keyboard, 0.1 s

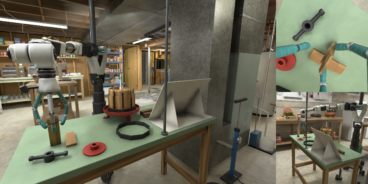R -354 236 531, 0 100 0, -54 0 84, 60, tips 0 -37 199, 29 20 198, -30 21 198. Base. Camera 342, 0 18 98, 100 1 0

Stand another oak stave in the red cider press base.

> a5 r7 w7 x11 thumb 0 6 -1 index -7 -4 -2 middle 7 -4 -2
